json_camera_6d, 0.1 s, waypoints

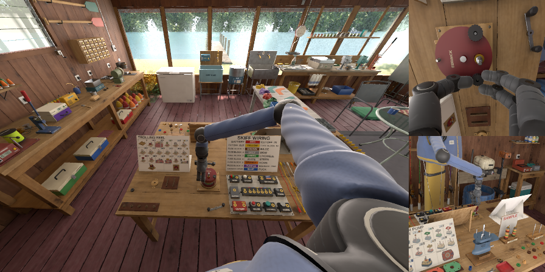R -14 285 969, 0 78 63, -16 62 -77, 12, tips 0 -19 158, 15 18 160, -15 14 160. Base. Camera 934, 0 -77 -63
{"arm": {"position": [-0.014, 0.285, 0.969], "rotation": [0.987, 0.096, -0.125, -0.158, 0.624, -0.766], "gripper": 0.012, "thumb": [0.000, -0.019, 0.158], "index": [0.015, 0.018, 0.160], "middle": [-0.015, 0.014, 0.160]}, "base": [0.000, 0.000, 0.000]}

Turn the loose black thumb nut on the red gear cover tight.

{"arm": {"position": [-0.013, 0.285, 0.969], "rotation": [0.978, 0.131, -0.164, -0.209, 0.623, -0.754], "gripper": 0.000, "thumb": [0.000, -0.003, 0.149], "index": [0.015, 0.003, 0.153], "middle": [-0.015, 0.003, 0.153]}, "base": [0.000, 0.000, 0.000]}
